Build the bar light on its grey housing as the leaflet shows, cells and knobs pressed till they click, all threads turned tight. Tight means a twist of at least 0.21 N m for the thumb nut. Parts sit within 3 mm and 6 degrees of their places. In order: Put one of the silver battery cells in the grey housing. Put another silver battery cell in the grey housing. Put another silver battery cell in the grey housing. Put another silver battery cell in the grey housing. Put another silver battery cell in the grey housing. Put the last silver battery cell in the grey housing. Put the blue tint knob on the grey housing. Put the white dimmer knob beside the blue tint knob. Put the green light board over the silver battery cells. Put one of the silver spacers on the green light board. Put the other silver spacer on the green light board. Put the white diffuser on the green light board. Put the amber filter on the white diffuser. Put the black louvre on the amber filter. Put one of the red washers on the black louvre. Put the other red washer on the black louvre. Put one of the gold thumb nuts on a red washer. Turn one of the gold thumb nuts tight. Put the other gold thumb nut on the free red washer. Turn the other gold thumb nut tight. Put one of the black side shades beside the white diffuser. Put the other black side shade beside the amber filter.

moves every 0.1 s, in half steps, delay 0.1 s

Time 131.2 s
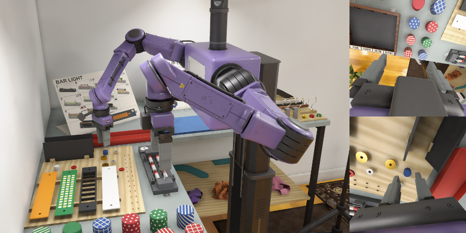C521 R423668601500600500434500575035e457567663 L491607449500600500477500597094e565590438

R502510498
R502528498
R502544498
R502552500500502500500
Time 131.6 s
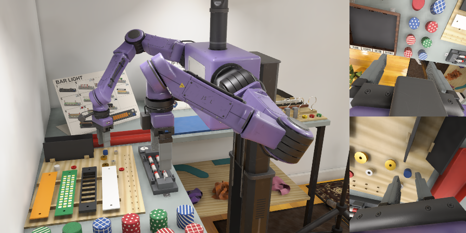C521 R423670601500600500434500575035e456568662 L491607449500600500477500597094e565590438

R500548500
R500538500
R500524500e496520498
Re498514500
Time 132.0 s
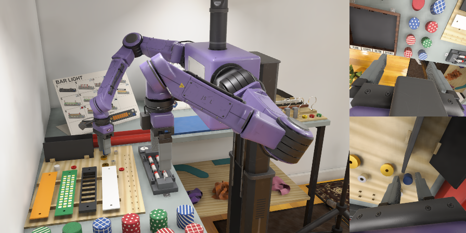C521 R423678601500600500435500576035e454572659 L491607449500600500477500597094e565590438

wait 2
R500500500
hold
R500500500500500500465
hold
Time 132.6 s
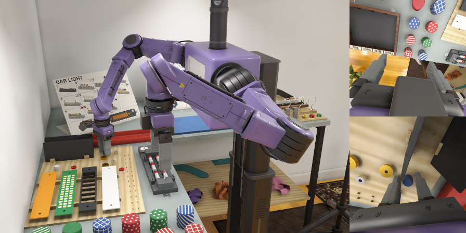C521 R423679600500600500435500576035e454573660 L491607449500600500477500597094e565589438

hold
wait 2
R500492500
R502482500
R512468501
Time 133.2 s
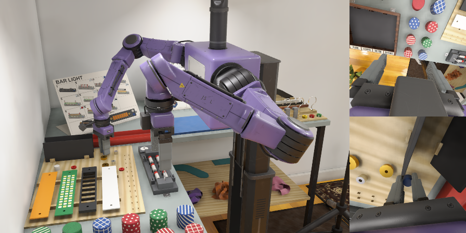C521 R423678601500600500435500576021e454573660 L491607449500600500477500597094e565589438

R528458504
R556458507500498500500
R582464510
R602476512500496500500e530484540
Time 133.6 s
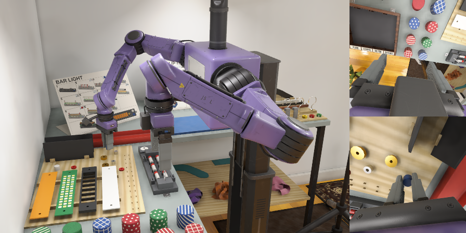C521 R430671601500600500434500575021e458568665 L490608449500600500477500597094e565589438

R609486514e530492540
R600494511e524498531
R580496510500498498500e519500523
R548498507e511500515
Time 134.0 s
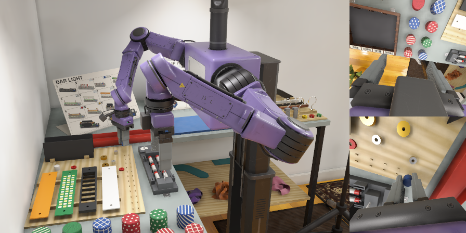C521 R446670603499600500433500574021e461566670 L491607449500600500477500597094e565590438

R524498503
hold
hold
hold
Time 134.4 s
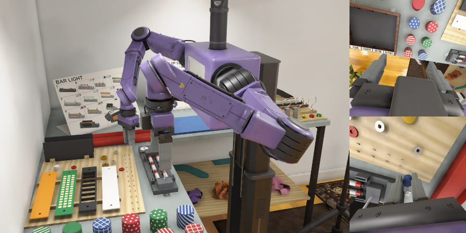C521 R450669604500600500433500574021e463566672 L491607449500600500477500597094e565590438

hold
R498500498
L498500500 B500500498
R498500498500498500500 L496500502 B500500496
R500500498 L494500504500502500500 B500500494
R498500496 L492500506 B500500493
R498500494500498500500 B500500491
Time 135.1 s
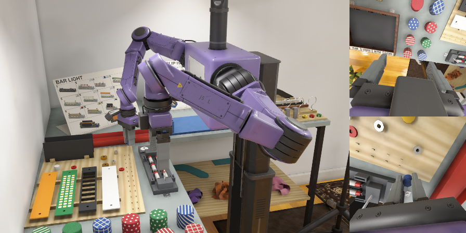C521 R450669604500600500433500574021e463566672 L489608450500600500477500597094e564589438

R497500490 L492500504500502500500 B500500490
R497500488500496500500 L494498504 B500500489
R495500484500496500500 L494498504500502500500 B500500488
R493500482500494500500 L494500504 B500500486
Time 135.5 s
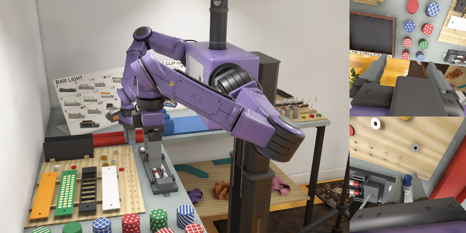C521 R451669606500600500434500575021e465566673 L484607452500600500481500598094e559588437

R493500480500494500500 L494500504500502500500 B500500485
R493500480500494500500 L492500504 B500500484
R493500478500494500500 L494500504 B500500482
R491500475500492500500 L494500506500502500500 B500500481
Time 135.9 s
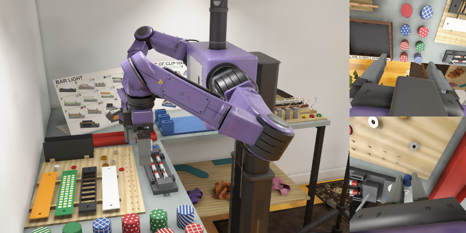C521 R451669607500600500435500576021e467566673 L478607455500600500486500599094e552587437

R490500471500492502500 L496500506 B500500480
R490498469500492502500 L496500504 B500500480
R490498467500490500500 L496500502 B500500479
R490498467500490500500e481506475 L496500502 B500500478
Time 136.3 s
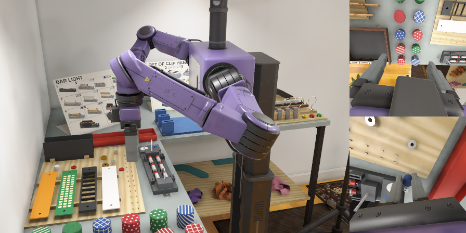C521 R451669608500600500436500577021e469565673 L471607461500600500493500600094e544586437

R488500465500490500500 L496500504500502500500 B500500477
R488500465498490500500 L496500504 B500500476
R486500463498490500500 L496500506 B500500475
R486500463498490500500 L496500504 B499500474
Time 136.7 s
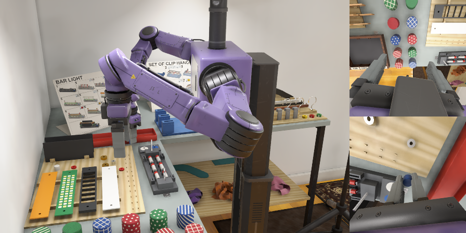C521 R451669609500600500436500577021e473566674 L462608467501600500501500600094e532585437

R488500461500488500500 L498498506500502502500 B498500474
R492498462500488502500 B498500474
R494498460500488502500 B499500474
R494498458500488502500 B500500474
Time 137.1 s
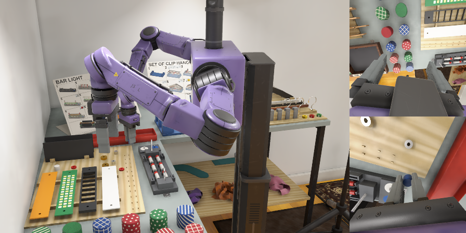C521 R451670610501600500437500577021e476566674 L453608474500600500508500600094e525585439

R492500458500488500500 B500500474
R490500455500486500500e474514463 B500500474
R490502457500486500500e474518463 B500500474
R490500455498488502500e476522467 L514498499 B501500475
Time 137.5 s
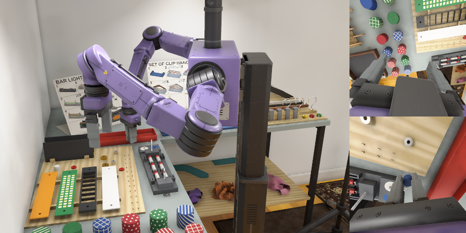C521 R451669610501600500437500578021e481566674 L445608482500600500517500599094e513587442

R490500457498488502500 L518496497 B501500475
R488500457500488502500 B500500476
R490502457500488500500 L518498497500500498500 B500500476
R490500459500488500500 L516498497 B500500476
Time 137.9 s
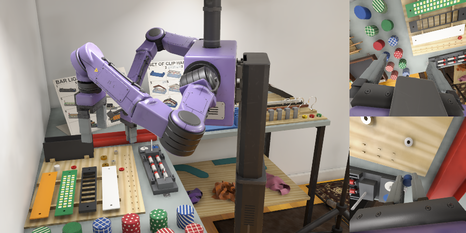C521 R452669610500600500437500578021e484567674 L440607489499600500523500597094e507588444

R490500459500488500500 B500500477
R488500461500488502500 L514498495 B500500478
R490502461500488502500 L516498495 B500500479
R490502461500490500500 L516498493 B500500479
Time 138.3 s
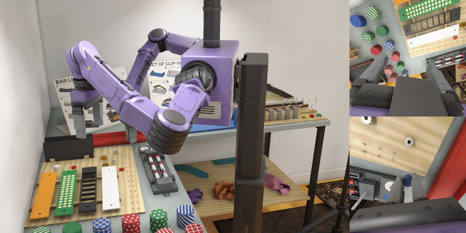C521 R452669610500600500437500577021e488568672 L435607497500600500530500595094e497588448

R492502464500490500500 L514498495500498500500 B500500480
R490500465500490500500e481528473 L514498493 B500500481
R492500467500490502500e483526475 L514498493 B500500483
R492500467500490500500 L517498491 B500500484
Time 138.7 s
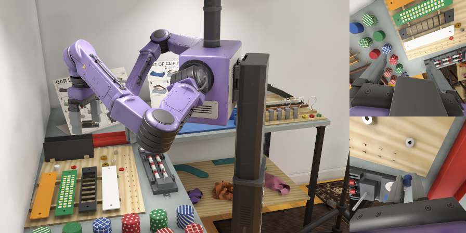C521 R451669609500600500436500577021e490570670 L432607503500600500535500594094e491589451

R494500468498492500500 L517498491 B500500485
R494500472500492500500 L517498491 B500500486
R493500474500492502500 L515498491502498498500 B500500488
R493502476500492502500 L515498491 B500500489
